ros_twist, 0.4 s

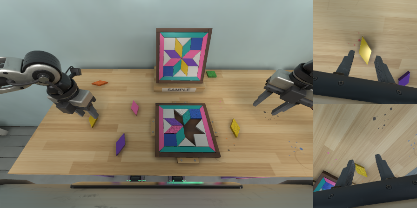R 330 -380 952, -1 0 -100, -63 -78 0, 47. L 328 259 904, 0 0 -100, -18 -98 0, 47. Base. Head 0 55. Camera 112 0 1279, 57 0 -82, 0 -100 0

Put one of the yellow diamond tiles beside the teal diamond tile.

right_twist: {linear: {x: 0.000, y: 0.000, z: 0.000}, angular: {x: 0.00, y: 0.00, z: 0.00}}
right_gripper: {position: 0.047}
left_twist: {linear: {x: 0.000, y: 0.000, z: -0.033}, angular: {x: 0.00, y: 0.00, z: 0.00}}
left_gripper: {position: 0.047}
cmd_vel: {linear: {x: 0.000, y: 0.000}, angular: {z: 0.000}}
head: {pan: 0.00, tilt: 0.00}
